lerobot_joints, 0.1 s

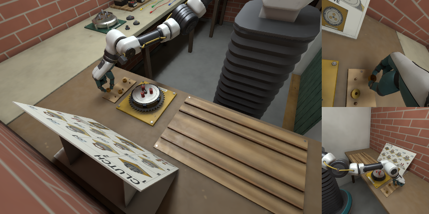R joints 39 29 50 15 -55 14, 580 -552 39, 0 0 -100, 87 -49 0, 6, tips 15 32 124, 16 62 125, 6 44 65, -10 41 57, -21 40 52. Torso joints 424. Base. Camera 917 -18 558, -53 -38 -76, -52 85 -6
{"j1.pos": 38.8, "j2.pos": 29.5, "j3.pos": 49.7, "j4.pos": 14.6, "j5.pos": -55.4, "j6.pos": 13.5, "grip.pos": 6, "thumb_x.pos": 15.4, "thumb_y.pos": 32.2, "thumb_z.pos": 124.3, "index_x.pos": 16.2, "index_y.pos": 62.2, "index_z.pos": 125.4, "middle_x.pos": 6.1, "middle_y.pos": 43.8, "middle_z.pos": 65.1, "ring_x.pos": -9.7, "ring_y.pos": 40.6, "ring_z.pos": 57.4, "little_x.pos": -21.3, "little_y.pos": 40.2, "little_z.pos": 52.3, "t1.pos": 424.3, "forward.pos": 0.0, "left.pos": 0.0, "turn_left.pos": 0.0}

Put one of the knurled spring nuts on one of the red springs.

{"j1.pos": 36.8, "j2.pos": 31.8, "j3.pos": 59.9, "j4.pos": 20.4, "j5.pos": -63.0, "j6.pos": 8.4, "grip.pos": 0, "thumb_x.pos": 16.2, "thumb_y.pos": 41.7, "thumb_z.pos": 121.8, "index_x.pos": 17.3, "index_y.pos": 52.9, "index_z.pos": 122.7, "middle_x.pos": 6.1, "middle_y.pos": 43.8, "middle_z.pos": 63.1, "ring_x.pos": -9.8, "ring_y.pos": 40.9, "ring_z.pos": 56.7, "little_x.pos": -21.3, "little_y.pos": 41.0, "little_z.pos": 51.0, "t1.pos": 424.3, "forward.pos": 0.0, "left.pos": -0.1, "turn_left.pos": 0.0}
